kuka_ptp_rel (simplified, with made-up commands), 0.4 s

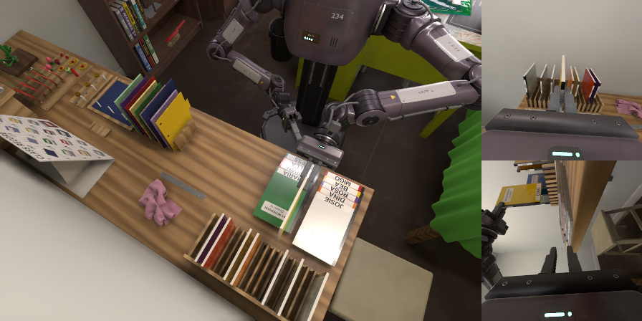R joints 17 41 -92 113 50 0 -66, 384 32 28, 78 63 0, 0 0 -100, 20. L joints 95 49 -97 113 -20 -55 -68, 662 106 286, 97 -11 -21, -11 -99 1, 6. Torso joints 625. Base. Camera 929 99 950, -37 -23 -90, -40 92 -8

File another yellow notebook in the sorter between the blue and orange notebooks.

R: PTP_REL {A1 0.03, A2 0.00, A3 0.02, A4 -0.04, A5 -0.04, A6 -0.02, A7 0.09}
L: PTP_REL {A1 -0.54, A2 -5.82, A3 -0.96, A4 -10.73, A5 3.84, A6 4.55, A7 -2.91}
L: GRIP(0.3)
